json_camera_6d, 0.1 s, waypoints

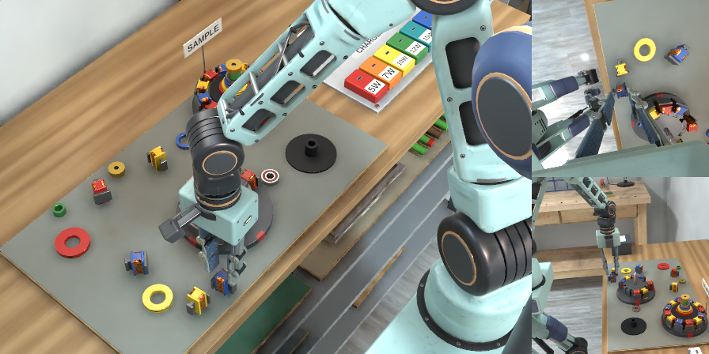R -66 136 1217, 0 64 77, -83 -43 35, 30. Base. Camera 1106, 0 -64 -77
{"arm": {"position": [-0.066, 0.136, 1.217], "rotation": [-0.551, 0.642, -0.533, -0.835, -0.427, 0.347], "gripper": 0.030}, "base": [0.000, 0.000, 0.000]}

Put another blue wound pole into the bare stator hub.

{"arm": {"position": [-0.066, 0.144, 1.227], "rotation": [-0.547, 0.644, -0.535, -0.837, -0.426, 0.343], "gripper": 0.030}, "base": [0.000, 0.001, 0.001]}
